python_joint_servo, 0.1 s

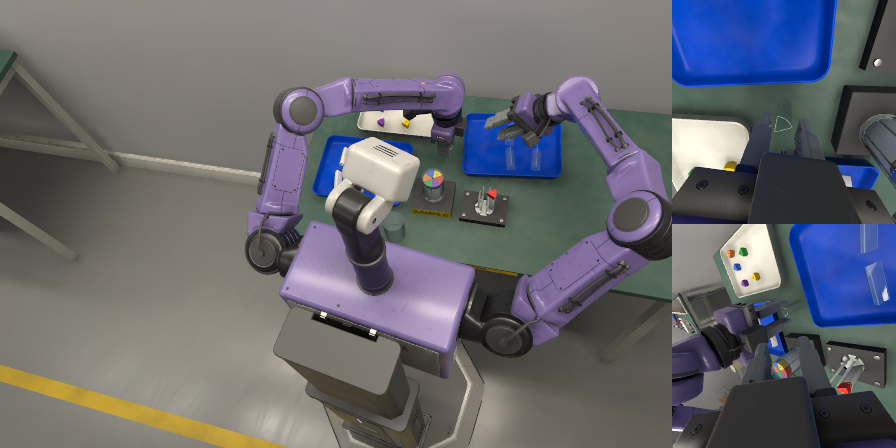R joints 145 35 31 96 18 -65 25, 522 -109 176, 0 71 -71, 0 -71 -71, 34. L joints 126 7 52 84 -26 -80 -11, 517 9 66, 2 0 -100, -100 0 -2, 30. Torso joints 592. Base. Camera -252 -227 1257, 35 31 -88, 37 -91 -17
right.servo_j([2.528, 0.613, 0.539, 1.677, 0.310, -1.140, 0.443])
right.gripper.move(0.034)
left.servo_j([2.194, 0.120, 0.909, 1.459, -0.450, -1.394, -0.195])
left.gripper.move(0.030)
torso.move(0.592)
base.move(0.000, 0.000, 0.000)

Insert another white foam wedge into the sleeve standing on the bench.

right.servo_j([2.529, 0.611, 0.540, 1.677, 0.310, -1.138, 0.444])
left.servo_j([2.249, 0.213, 0.956, 1.552, -0.454, -1.456, -0.334])
